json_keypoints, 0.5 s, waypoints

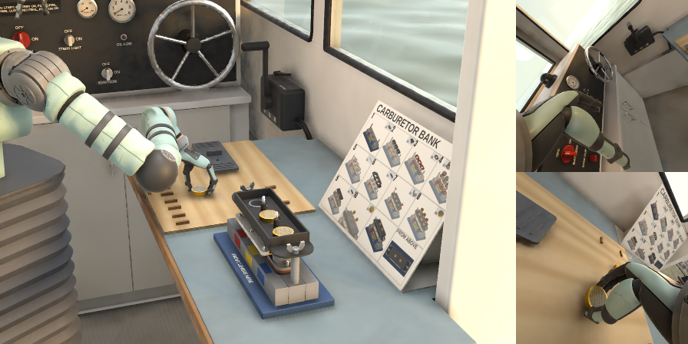R 408 -328 26, 0 0 -100, 47 -88 0, 36, tips 13 14 104, 18 62 105, 3 63 105. L 440 370 383, 0 0 -100, -100 0 0, 81, tips 13 10 103, 18 -89 104, 3 -89 105. Base. Camera -817 -1516 786, 72 58 -39, 63 -78 0
{"right": {"points": [408.2, -328.0, 146.3, 395.2, -303.5, 26.3, 421.1, -352.7, 26.3], "thumb": [13.0, 14.3, 104.5], "index": [17.7, 62.2, 105.4], "middle": [3.4, 62.6, 105.5]}, "left": {"points": [440.2, 369.7, 502.6, 390.2, 370.0, 382.5, 490.8, 369.9, 382.7], "thumb": [12.7, 10.3, 103.3], "index": [17.8, -89.0, 104.3], "middle": [3.5, -89.5, 105.3]}, "base": [0.0, 0.0, 0.000]}

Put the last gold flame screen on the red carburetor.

{"right": {"points": [401.4, -343.8, 167.9, 391.9, -325.8, 47.9, 410.4, -362.1, 47.9], "thumb": [13.3, 24.6, 103.4], "index": [17.6, 55.2, 104.3], "middle": [3.6, 57.7, 104.5]}, "left": {"points": [440.3, 369.6, 502.5, 390.3, 370.0, 382.4, 490.9, 369.9, 382.6]}}
